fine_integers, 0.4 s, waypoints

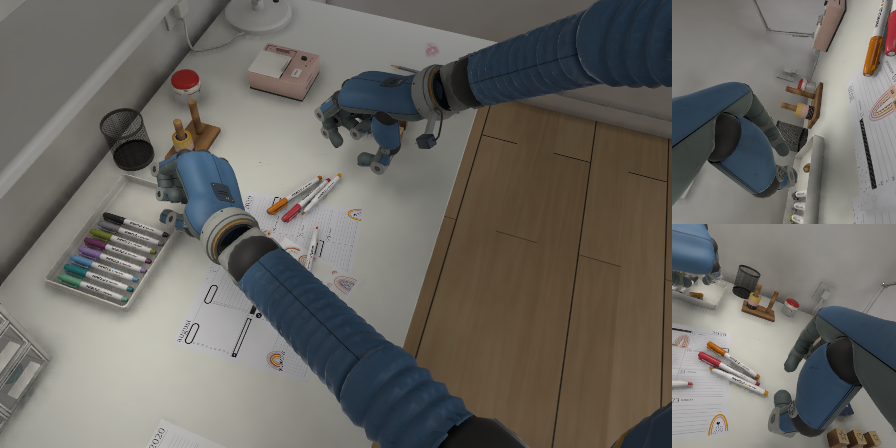R 755 -454 72, 21 4 -98, 93 -31 18, 20, tips 29 42 176, 31 107 178, 10 70 120, -19 64 106. L 1019 -229 69, 78 -1 -63, -32 85 -41, 9, tips 26 -50 198, 29 -100 200, 11 -70 120, -19 -65 106. Camera 530 281 897, 19 -55 -81, -94 -34 1
75471,-45418,7219,24533,17941,2974,2044,2923,4246,17620,3106,10722,17833,1044,7038,11952,-1851,6447,10607,101885,-22949,6862,-6125,21869,-3091,919,2613,-5006,19797,2856,-9992,20011,1094,-7037,11956,-1852,-6464,10622

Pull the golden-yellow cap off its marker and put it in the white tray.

72749,-47121,11027,21916,17514,6532,2025,2929,4253,17619,3021,10782,17823,1012,7043,11907,-1849,6447,10619,99418,-23117,6987,-6141,21914,-3029,973,2624,-4974,19802,2832,-9891,20019,1090,-7042,11974,-1853,-6428,10623
